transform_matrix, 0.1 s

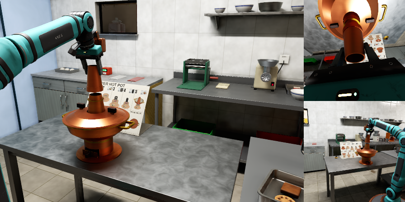R 527 288 405, 28 17 -94, -53 85 0, 58. Camera 14 -687 591, 64 72 -29, 75 -66 0
matrix: -0.801 -0.528 0.281 0.527 -0.498 0.849 0.174 0.288 -0.331 -0.001 -0.944 0.405; gripper: 0.058

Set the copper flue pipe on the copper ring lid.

matrix: -0.799 -0.528 0.287 0.527 -0.499 0.849 0.173 0.287 -0.335 -0.005 -0.942 0.396; gripper: 0.048
